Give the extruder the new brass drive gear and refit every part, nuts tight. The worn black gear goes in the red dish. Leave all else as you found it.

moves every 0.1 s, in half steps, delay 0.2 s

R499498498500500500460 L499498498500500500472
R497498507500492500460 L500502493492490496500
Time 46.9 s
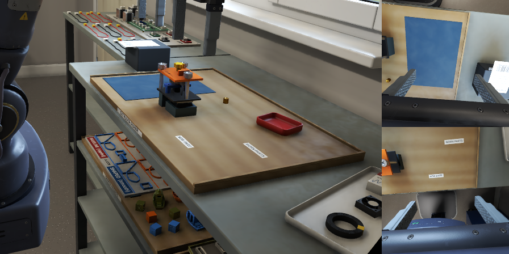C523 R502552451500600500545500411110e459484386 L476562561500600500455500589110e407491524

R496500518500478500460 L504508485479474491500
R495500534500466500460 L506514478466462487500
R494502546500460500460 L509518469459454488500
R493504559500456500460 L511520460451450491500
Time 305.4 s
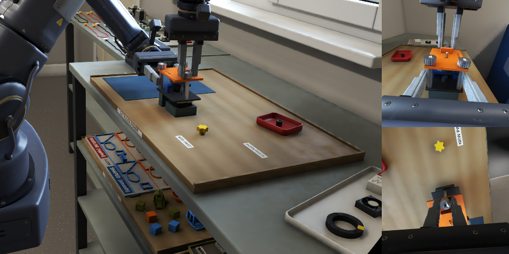C523 R502579498500600500404500471019e469497430 L494587514544513411410500455065e420520548

R499500498500520500500
R499500498500536500500
R499500498500528500500
hold
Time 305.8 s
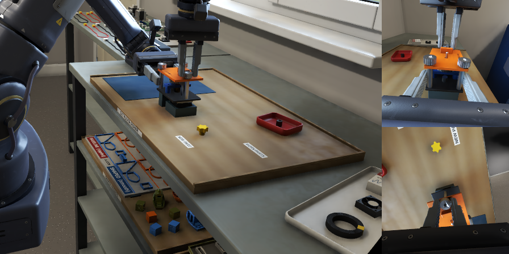C523 R502579498500600500401500483019e468497431 L494587514544513411410500455065e420520548

hold
R500500497500500500510
R500500497500500500507
hold
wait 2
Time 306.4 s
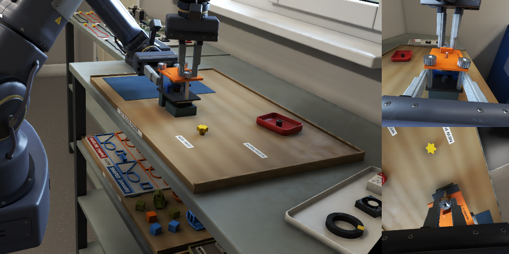C523 R502579498500600500401500488019e468497431 L494587514544513411411500455065e420520548

R499498498
R499494498
R499482498
R499468496500492500500
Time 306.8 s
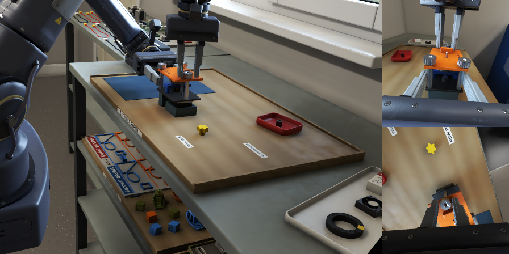C523 R503579498500600500401500488026e468497431 L494587514544513411411500455065e420520548

R502468486500452500500
R508480474500408500506
R513496461500388500500
R515508452500382500500
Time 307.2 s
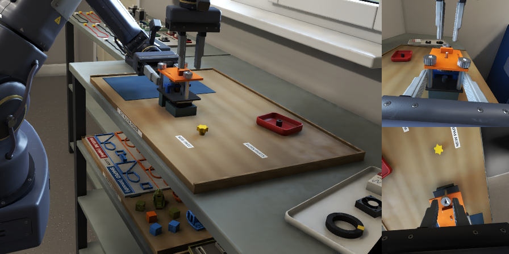C523 R503574496500600500406500465026e468495429 L494587514544513411411500455065e420520548

R517518448500380500500e535504450
R515526449500382500500
R516532451501382502500
R514534455500382500500
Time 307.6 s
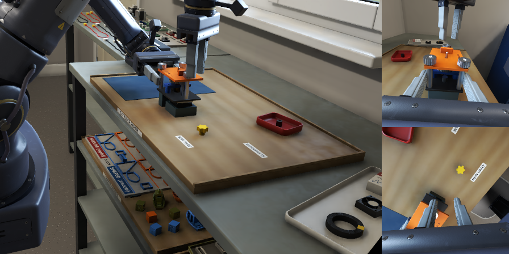C523 R507576487500600500466500406032e474495419 L494587514544513411411500455065e420520548

R514534458500382500500
R512536462500382500500
R511538467500384500500
R508536474500384500500e536526474
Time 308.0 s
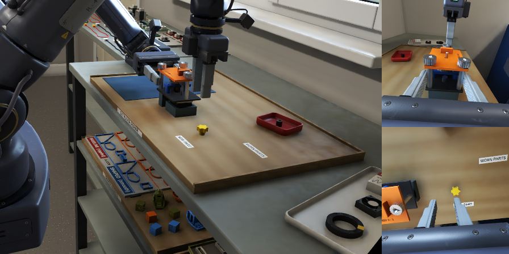C523 R510584477500600500551500414032e481497410 L494587514544513411411500455065e420520548

R504532482500384500500e536528479
R502528486500382500500e532528482
R500522493500384500500e528528487
R499516496500388500500e526528488
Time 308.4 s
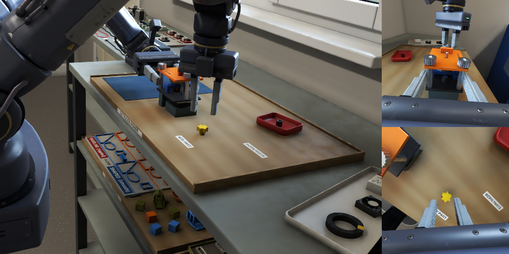C523 R512592472500600500600500493032e489503404 L494587514544513411411500455065e420520548

R499508498500428500500
hold
hold
hold
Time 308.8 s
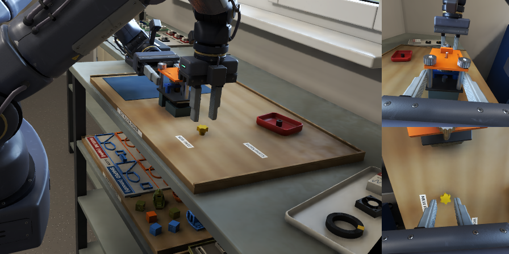C523 R512595472500600500589500545032e492507402 L494587514544513411411500455065e420520548

R499512498
R500526497
R499528496
R499522498
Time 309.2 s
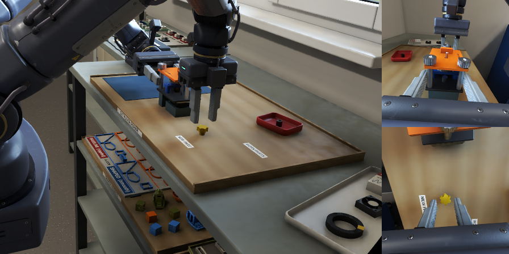C523 R512596472500600500589500545032e493507402 L494587514544513411411500455065e420520548

R499514498
hold
hold
R499500498502498499468
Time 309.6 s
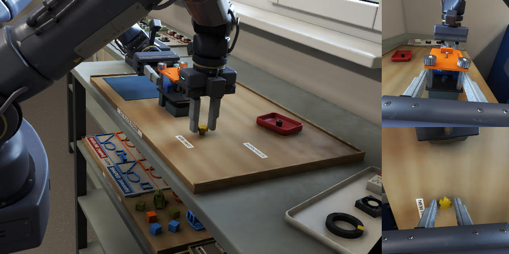C523 R512601472500600500590500545032e494509403 L494587514544513411411500455065e420520548

hold
R499498498500500500500
hold
hold
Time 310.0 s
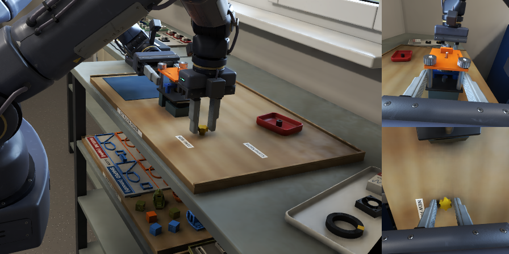C523 R512601472500600500589500545032e494509403 L494587514544513411411500455065e420520548

hold
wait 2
R498480501
R497456502
R494428512
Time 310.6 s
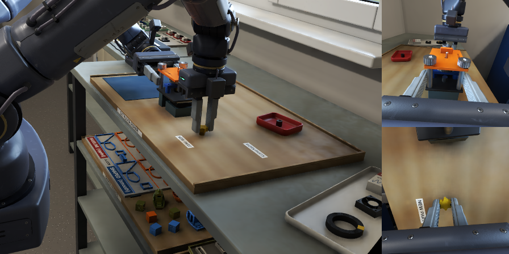C523 R512601472500600500589500545021e494509403 L494587514544513411411500455065e420520548

R489412523
R480408544
R472414564
R465432582
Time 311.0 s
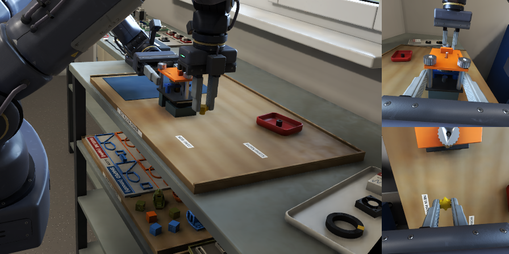C523 R511587475500600500589500545021e490504403 L494587514544513411411500455065e420520548

R459452594
R459472597
R463490589e491530583
R470506568
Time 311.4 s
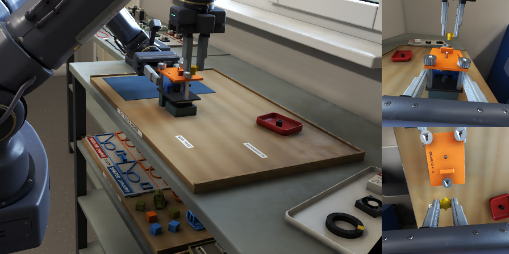C523 R504572492500600500589500545021e486504416 L494587514545513411411500455065e420520548

R480514547
R491510521
hold
hold
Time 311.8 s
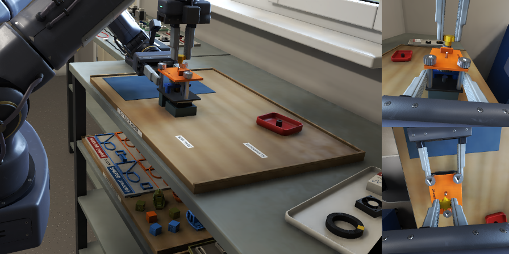C523 R497573508500600500589500545021e484510431 L494587514545513411411500455065e420520548

hold
R500504497
R500508497
R499510496
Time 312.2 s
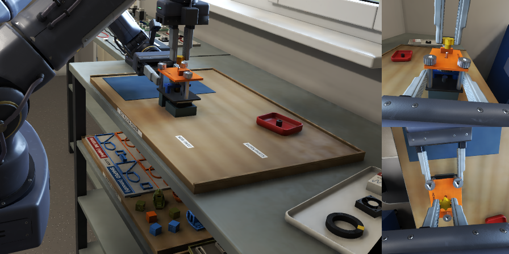C523 R497573508500600500589500545021e484510431 L494587514545513411411500455065e420520548

R498510497
R499510498
R499512498
R500514497
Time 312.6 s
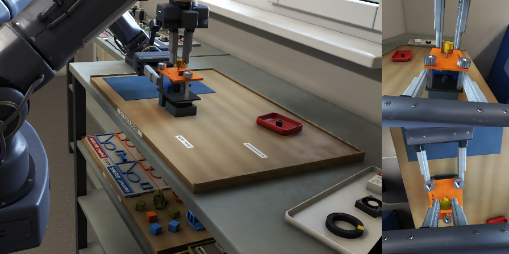C523 R497575508500600500589500545021e485510431 L494587514545513411411500455065e420520548

R500514497
R499516498
R499520498
R499522498
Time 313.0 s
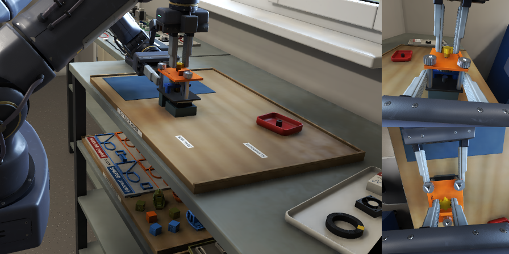C523 R497577508500600500589500545021e485510431 L494587514545513411411500455065e420520548

hold
hold
R499510498 L500500497
R499502498500500500511 L500498497501500502517
R499500498500500500500
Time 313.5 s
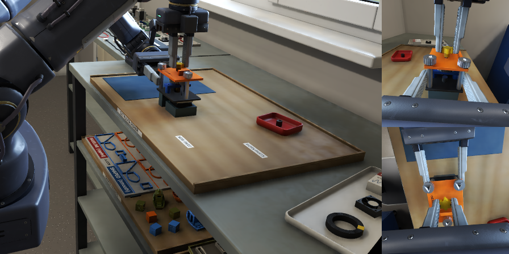C523 R497577508500600500589500545021e485510431 L494587514545513411411500455065e420520548

hold
hold
hold
hold
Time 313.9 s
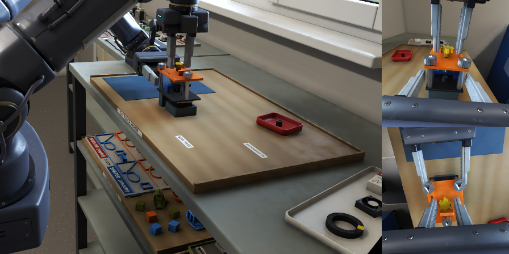C523 R497577508500600500589500545032e485511431 L494587514544514411411500455082e420520548

R499494496 L497496500
R499480496 L489490513
R500460493 L484482529
R498436484 L477462544
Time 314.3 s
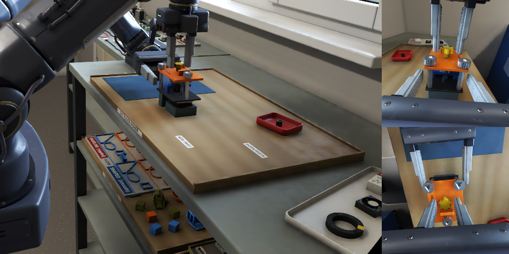C523 R497577508500600500589500545032e485510431 L494587514544514411411500455082e420520548

R499424468 L472442550
R502428449 L473424544
R505442432 L479420535
R506460436 L485432523
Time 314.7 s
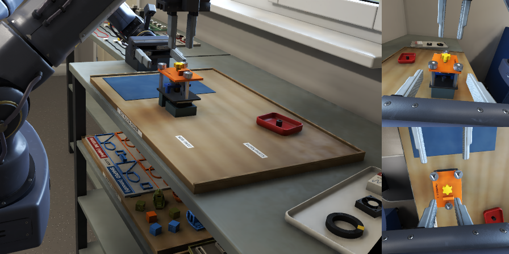C523 R497563504500600500589500545032e483506427 L489578524545514412411500455082e415516548

R504476450e504486458 L491450514
R500492476 L496476505
hold
R498500497 L499498498
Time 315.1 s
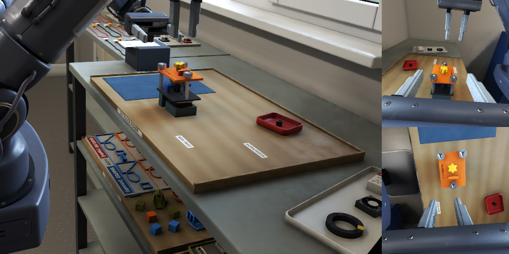C523 R498556492500600500589500545032e482500416 L486565529545514412411500455082e409509545

hold
hold
hold
hold
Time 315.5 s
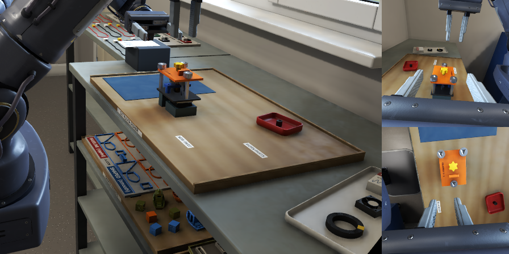C523 R498556492500600500589500545032e482500415 L486565529544514412411500455082e409509545

hold
hold
hold
hold
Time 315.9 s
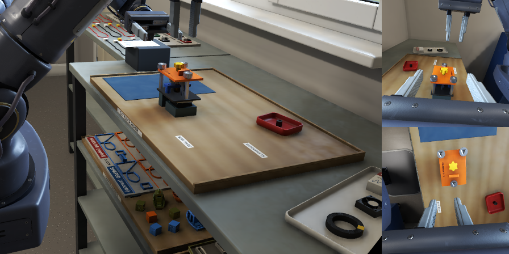C523 R498556492500600500589500545032e482500415 L486565529544514412411500455082e409509545

done
